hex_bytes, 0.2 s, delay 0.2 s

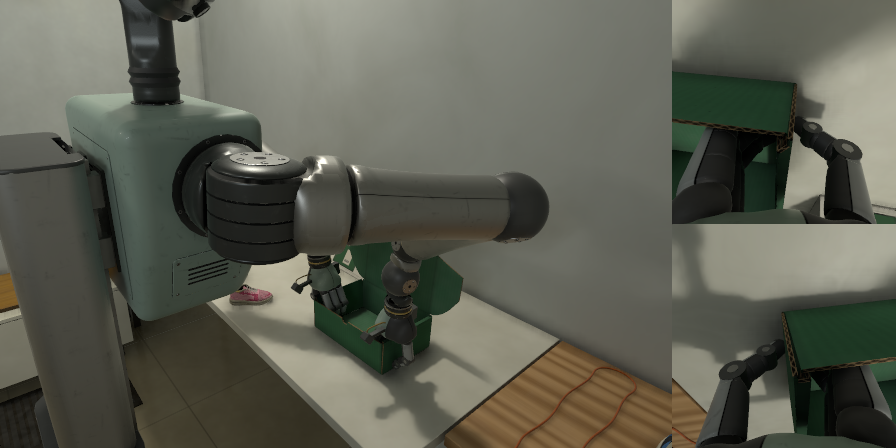R 148 674 831, 3 99 11, -64 -6 77, 4, tips 0 -6 143, 23 16 146, 0 16 145, -23 16 146. L -4 674 1019, 16 99 -4, -62 14 77, 13, tips 0 17 142, 23 -14 145, 0 -14 145, -23 -13 145. Base. Camera 702, 1 38 93, 100 -2 0

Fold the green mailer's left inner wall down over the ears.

800800800800800800FFF8008008008008008008008008008008008007FB7F780D800810800FEC8008008008008167FB800800800800800800800800800
